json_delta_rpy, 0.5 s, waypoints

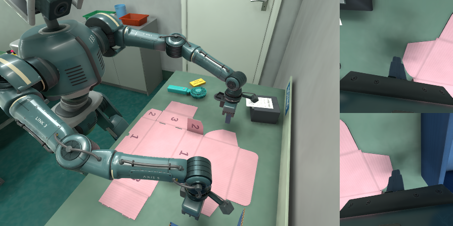R 629 -210 48, 0 1 -100, 0 -100 -1, 0. L 630 217 45, -1 0 -100, 0 -100 0, 0. Base. Camera 700 -461 676, -35 66 -66, 90 42 -6

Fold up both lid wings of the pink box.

{"right": {"position": {"x": 2.8, "y": -2.0, "z": -2.6}, "rotation": {"roll": -0.2, "pitch": -0.5, "yaw": 0.0}}, "left": {"position": {"x": 3.5, "y": 1.8, "z": -3.2}, "rotation": {"roll": 0.4, "pitch": -0.6, "yaw": 0.0}}, "base": {"forward": -0.1, "left": 0.0, "turn_left": 0.0}}
